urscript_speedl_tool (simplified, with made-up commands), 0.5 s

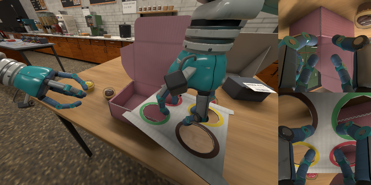R 95 155 149, 0 100 0, -7 0 100, 48, tips 0 -29 123, 32 0 123, 0 32 124, -32 0 123. L -182 173 229, 75 61 23, -62 55 55, 35, tips 0 24 123, 24 0 123, 0 -24 123, -24 0 123. Base. Head 5 36. Camera 1151, 0 58 81, 100 0 0

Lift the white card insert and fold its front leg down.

right: speedl(in_tool([0.179, 0.119, 0.021, 0.00, 0.00, 0.68]), a=5)
right: rq_move(188)
right: set_thumb([0.000, 0.000, 0.000])
right: set_index([0.000, 0.000, 0.000])
right: set_middle([0.000, 0.000, 0.000])
right: set_ring([0.000, 0.000, 0.000])
left: speedl(in_tool([0.000, 0.000, 0.000, 0.00, 0.00, 0.00]), a=5)
left: rq_move(184)
left: set_thumb([0.000, 0.000, 0.000])
left: set_index([0.000, 0.000, 0.000])
left: set_middle([0.000, 0.000, 0.000])
left: set_ring([0.000, 0.000, 0.000])
set_base([0.000, 0.000, 0.000])
set_head([0.00, 0.00])
